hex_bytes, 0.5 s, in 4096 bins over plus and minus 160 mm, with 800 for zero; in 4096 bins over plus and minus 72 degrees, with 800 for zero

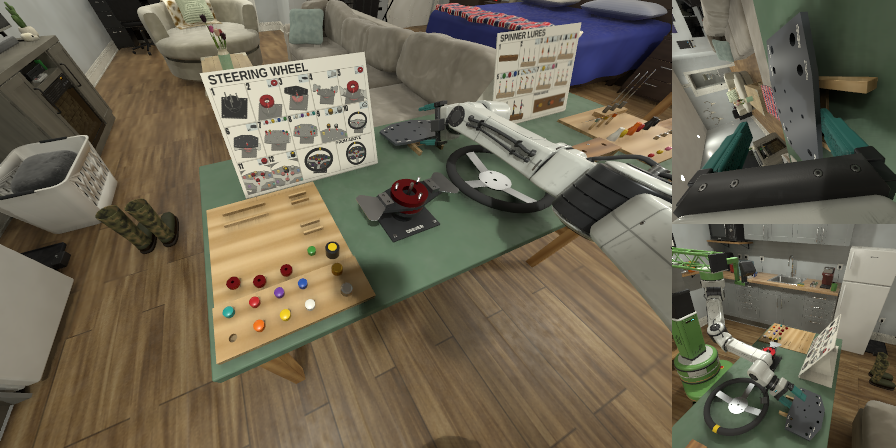R 301 383 734, -34 50 80, 19 86 -46, 94. Base. Camera 442, 0 78 63, 100 0 0

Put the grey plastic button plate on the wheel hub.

7FF7E18238217FF7FE000800800800
